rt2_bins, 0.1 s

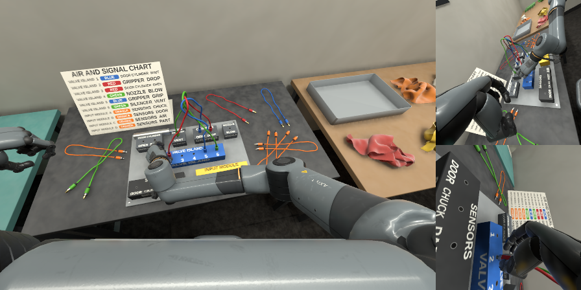R 465 214 90, 53 -26 -81, 53 84 8, 22, tips 18 28 123, 25 64 123, 6 70 123, -16 89 121. L 332 474 307, 0 1 -100, -76 65 1, 10, tips 17 -28 108, 26 -65 110, 6 -44 74, -13 -40 67. Base. Head 0 57. Camera 120 0 715, 54 0 -84, 0 -100 0

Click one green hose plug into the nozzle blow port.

0 128 128 132 128 128 128 187 128 128 128 128 128 128 128 127 128 128 127 128 127 128 128 128 128 128 228 128 128 128 128 128 128 128 128 128 128 128 128 128 128 128 128 128
